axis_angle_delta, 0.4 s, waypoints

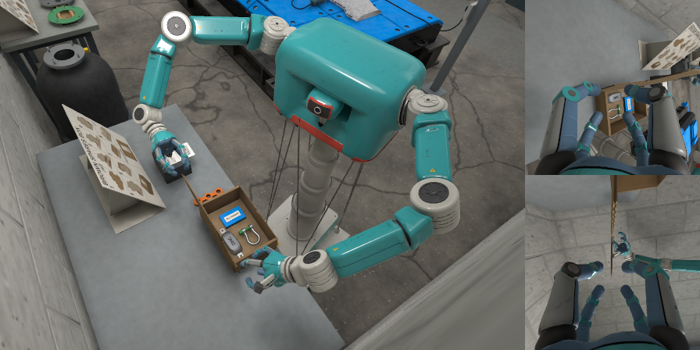R 547 -205 1139, 24 96 -17, -56 28 78, 39, tips 0 -26 123, 26 0 123, 0 27 123, -26 0 123. L 616 162 1095, 22 -68 -70, 44 -57 69, 48, tips 0 31 123, 30 0 123, 0 -31 123, -31 0 123. Base. Camera 874 370 1953, -47 -37 -80, -66 75 5

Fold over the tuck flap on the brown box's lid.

right position: 1.9 5.7 -0.1; rotation: -0.02 1.00 0.00 0.8; gripper: 4.0; thumb: 0.0 -0.1 -0.1; index: 0.0 0.0 0.0; middle: 0.0 0.0 0.0; ring: 0.0 0.0 0.0
left position: 0.0 0.0 0.0; gripper: 4.7; thumb: 0.0 0.0 0.0; index: -0.1 0.0 0.0; middle: 0.0 0.0 0.1; ring: 0.0 0.0 0.1
base: 0.0 0.0 0.0
